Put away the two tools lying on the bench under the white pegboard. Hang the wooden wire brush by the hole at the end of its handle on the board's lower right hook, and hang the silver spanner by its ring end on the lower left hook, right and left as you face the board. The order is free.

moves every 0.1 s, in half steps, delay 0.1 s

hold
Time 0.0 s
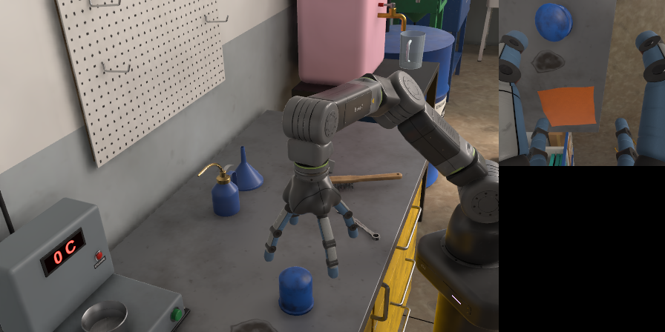C529 R519652445500600500533500406150t500414647i586500647m500586647r414500647e572612516

Ri503500499r497500499
Ri511500495r489500495
Ri517500491r483500491
Ri520500489r480500489
hold
Ri513500491r487500491
Ri507500494r493500494
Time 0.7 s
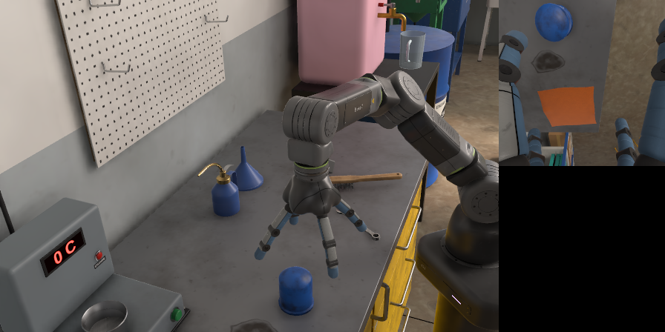C529 R519652445500600500533500406150t500414647i606500636m500586647r394500636e572612516

hold
Rt500501500i504500496r496500496
R502500508500498500500t500506500m500494500
R507500520500492500500t500511500m500489500
R516502545500482500500t500512500m500489500
R525502574500470500500t500510500m500490500
R533504605500460500500t500507500m500489500
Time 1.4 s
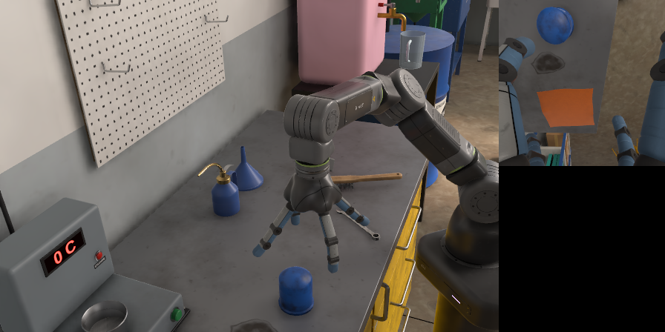C529 R520652447500600500537500407136t500424647i611500633m500576647r389500633e573611519

R541508628500450500500t500505500m500489500e553490623
R548512641500444500500t500505500m500489500e556504634
R549516646501440498500t500506500m500489500e553522639
R550520649501438498500t500507500m500489500e554536638
R550526649501438498500t500508500m500489500e553552635
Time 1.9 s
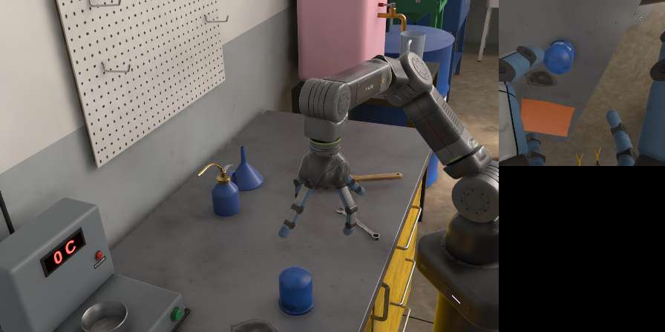C529 R529653472499600500566500425111t500434647i611500633m500561647r389500633e584610543

R549530646500436500500t500508500m500489500e553566630
R547536645500436500500t500508499m500488498e558572622
R547542643502434501500t500507499m500488494e576562606
R546550640503434499500t500507500m500488491e594552591
R544558634503432499500t500510500m500488487e600550579
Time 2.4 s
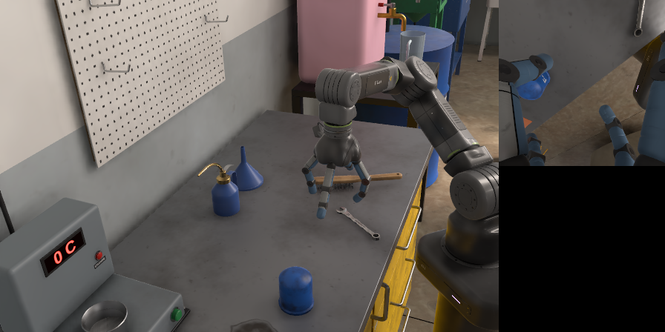C529 R539660502499600499592500462082t500446646i611500633m500544645r389500633e597622570

R545566630501432498500t500512496m500488490e608548569
R541578624501430498500t500512493m500489494e599566564
R541588616500430500500t500511489m500491498e597568556
R535596602500432500500t500512490m500495500e587568546
R530596585500438500500t500511493m500496500
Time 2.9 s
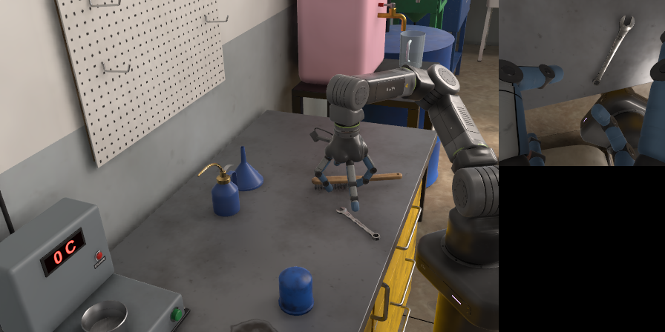C529 R548674529500600500600500510049t500462640i611500633m500527632r389500633e618634584

R521584564503448499500t500508496
R513566542502462501500t500506499
R508540523502478501500t500504499
R504522509500490500500t500495502i503500497m500496499r497500497
Rt500502500i504500496m500500501r496500496
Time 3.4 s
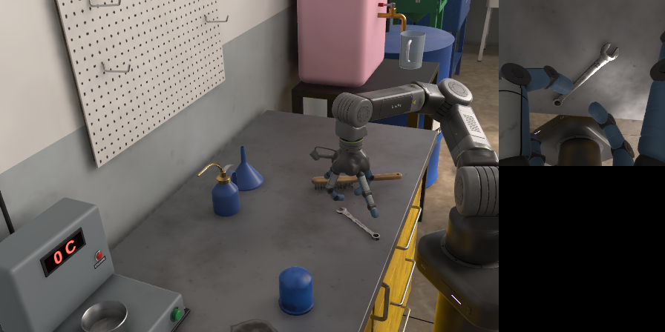C529 R553690542500600500590500543032t500475633i611500633m500523632r389500633e629646590

Rm500501500
Ri504500496r496500496
Rm500501500
R500502500m500499500
R503508499t500501500i502500498m500499500r498500498
R506520497i505500496
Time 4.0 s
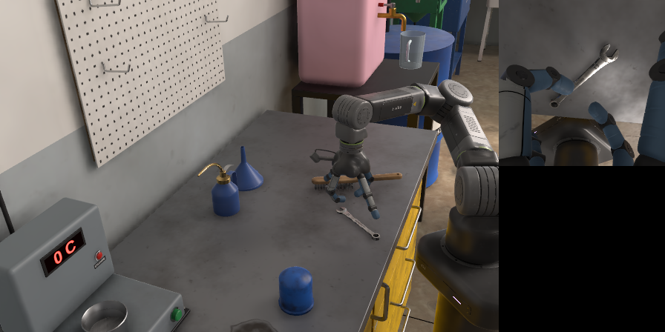C529 R553691542500600500590500544030t500477633i610500633m500523632r390500633e629647590

R514538492500498500500
R519556490r497500498
R521564487500496500500
R520564488r496500497
R515556490r495500496e508524507
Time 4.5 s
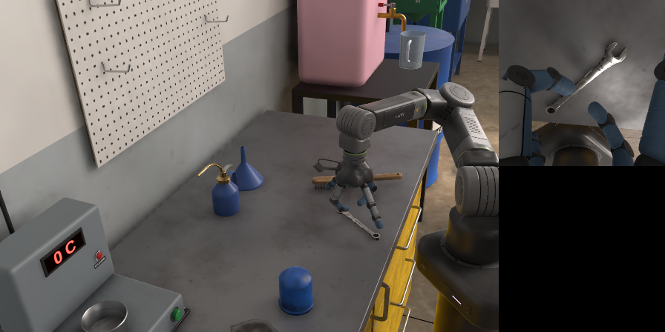C529 R556699540500600500589500545029t500478633i613500630m500522632r390500633e631650591

R509546496
R504534497
R501522498
R500512500
hold
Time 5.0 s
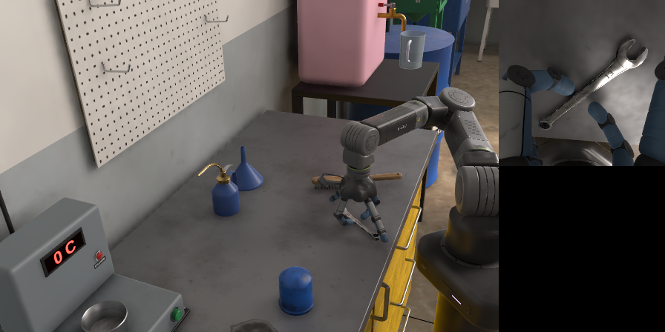C529 R558709539500600500589500546029t500478633i614500630m500522632r386500629e633653592

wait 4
R500502500t500503500m500497500
Rt500505500m500495500
Rt500505500
Rt500505500m500495500
Rt500504500m500495500
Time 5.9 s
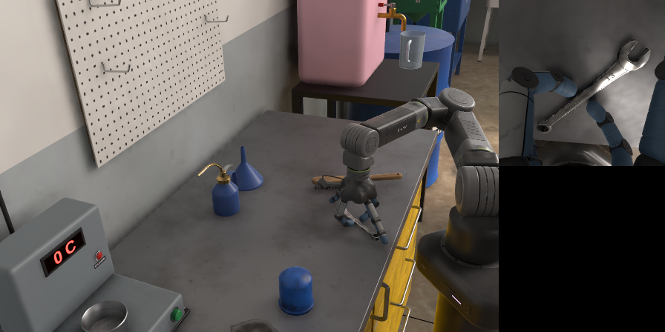C529 R558709539500600500589500546021t500482633i614500630m500519633r385500629e633654592

Rt500505500m500495500
Rt500505500m500495500
Rt500505500m500495500
Rt500505500m500495500
Rt500501499m500498499
